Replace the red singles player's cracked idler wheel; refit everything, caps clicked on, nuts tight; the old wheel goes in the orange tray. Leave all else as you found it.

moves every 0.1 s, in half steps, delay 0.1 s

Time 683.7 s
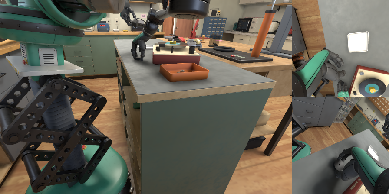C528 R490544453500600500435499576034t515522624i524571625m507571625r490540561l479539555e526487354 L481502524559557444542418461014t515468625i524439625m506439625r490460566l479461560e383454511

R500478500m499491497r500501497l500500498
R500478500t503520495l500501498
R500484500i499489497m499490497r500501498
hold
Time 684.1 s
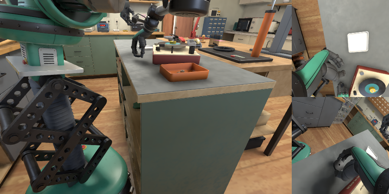C528 R490540453500600500435499576033t515522624i524571626m506571625r490541558l479540553e526486354 L481502524559557444542418461014t515468625i524439625m506439625r490460566l479461560e383454511

Rt502520495r499501498l500501499
R500498500
hold
R500488500
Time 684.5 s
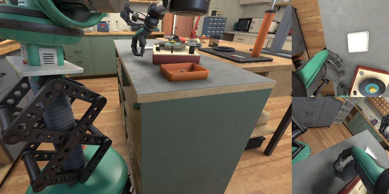C528 R490539453500600500435499576033t516522624i524570625m506570625r490542556l479541552e526486354 L481502524559557444542418461014t515468625i524439625m506439625r490460566l479461560e383454511

R501472502i498490498m500491497r500501499l500501499
R512454507
R529442514e502478511
R550440524498498501500
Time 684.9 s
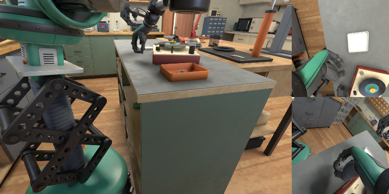C528 R491534453500600500435499576033t516522624i524571625m506570625r490542556l478542551e526484354 L481502524559557444542418461014t515468625i524439625m506439625r490460566l479461560e383454511

R570448532498496501500
R584458537498496501500
R588464540498496501500t501522494i499489497
R588464540498496501500t501524494i499487497m500489497
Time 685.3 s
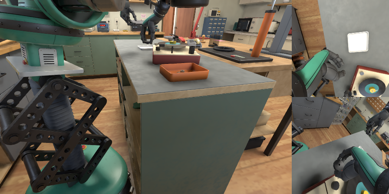C528 R504523459499600499433500574033t516522624i524571625m506570625r490543555l478542551e527481360 L481502524559557444542418461014t515468625i524439625m506439625r490460566l479461560e383454511

R586464541501496502500t501524493e501486555
R585464539500496500500t502524493m500489496e497482560 Le502494496
R585464539i498488497e495484567
R577466535500498500500e491486564
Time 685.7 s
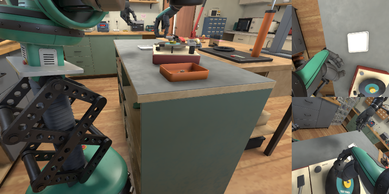C528 R522515468497600499431499572033t514522624i524570625m506570625r490543555l478542551e527479372 L481502524559557444542418461014t515468625i524439625m506439625r490460566l479461560e383454511

R566472530500498500500
R549480522
R532486515
R517492508
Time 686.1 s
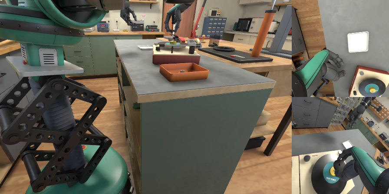C528 R536510474496600498430499571033t514523624i524570625m506570625r490543555l478542551e525476385 L481502524559557444542418461014t515468625i524439625m506439625r490460566l479461560e383453510

hold
hold
hold
hold
hold
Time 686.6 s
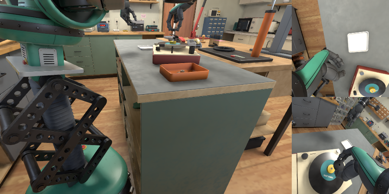C528 R538509475497600498430499571033t514523624i524570625m506570625r490543555l478542551e524476387 L481502524559557444542418461014t515468625i524439625m506439625r490460566l479461560e383453510

R501512497500498500500t504524493
R502524496
R501532494
R501530497
R499528498
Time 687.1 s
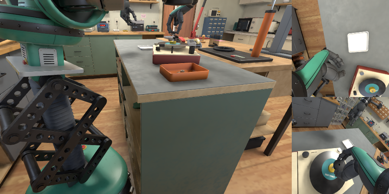C528 R539513475497600498429499571033t516523624i524570625m506570625r490543555l478542551e525478386 L481502524559557444542418461014t515468625i524439625m506439625r490460566l479461560e383453510

R499524498
R499518498
R499514498
R500508500
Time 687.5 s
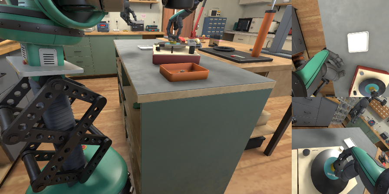C528 R539518474497600498429499571033t516523624i524570625m506570625r490543555l478542550e525480385 L481502524559557444542418461014t515468625i524439625m506439625r490460566l479461560e383453510

R500506500
R500506500
R499506498
R499504498t501524493
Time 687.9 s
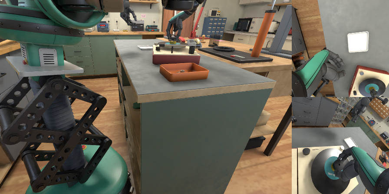C528 R538520474497600498429499571033t516523624i524570625m506570625r490543555l478542551e525481385 L481502524559557444542418461014t515468625i524439625m506439625r490460566l479461560e383453510

hold
R500500500
hold
hold
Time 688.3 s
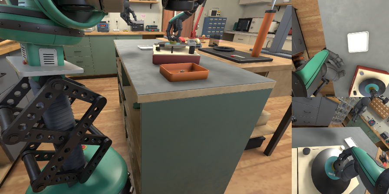C528 R539521474497600498429499571033t515523624i524570625m506570625r490543555l478542550e525482385 L481502524559557444542418461014t515468625i524439625m506439625r490460566l479461560e383453510

R500502500
R499504498
hold
hold
R499502498499544496500t502526493i498486497m500488496e511490449
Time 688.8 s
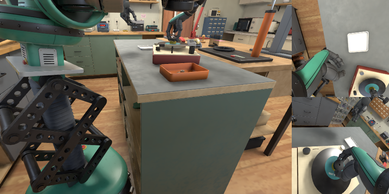C528 R538521474497600499429499571033t515523624i524570625m506570625r490543555l478542551e525482385 L481502524559557444542418461014t515468625i524439625m506439625r490460566l479461560e383453510

R499502498500586493500t503527492i498485496m500487496
R498502497503604493500
R498502497503602498500e502470428
R497502499500598500500
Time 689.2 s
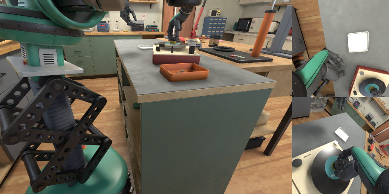C528 R538521474500600499470501595032t515523624i524570625m506570625r490543555l478542551e527479371 L481502524559557444542418461014t515468625i524439625m506439625r490460566l479461560e383453510

R497502499500596500500
R497502499500598500500
R497502499500600500500
R497502499497604499500
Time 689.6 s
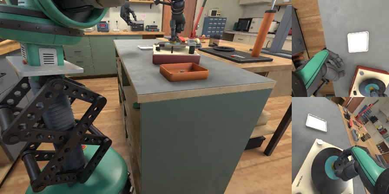C528 R538521474500600500538500592032t515523624i524570625m506570625r490543555l478542550e527473366 L481502524559557444542418461014t515468625i524439625m506439625r490460566l479461560e383453510

R498502501497608499500e492472566
R498502501499610498500
R498502501499610498500
R498502501497610499500e474488600
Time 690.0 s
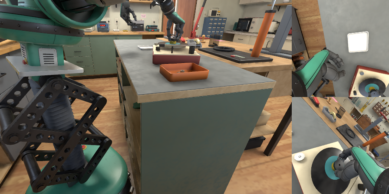C528 R538521475500600501595500532032t515523624i524570625m506570625r490543555l478542550e524468382 L481502524559557444542418460014t515468625i524439625m506439625r490460566l479461560e383453510

R499502503497610499500
R499500503497610499500t504528491m500487495e461502602
R498502501497610499500e449488595
R500502500497610499500e436474597
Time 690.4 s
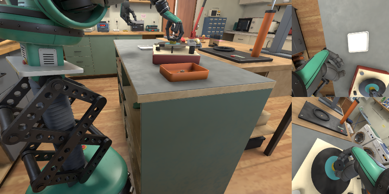C528 R538521475500600501594500465032t514522624i524570625m506570625r490543555l478542550e519468398 L481502524559557444542418460014t515468625i524439625m506439625r490460566l479461560e383453510

R501498502499610498500e431488593
R502498503501590497500
R501498502502548499500
hold
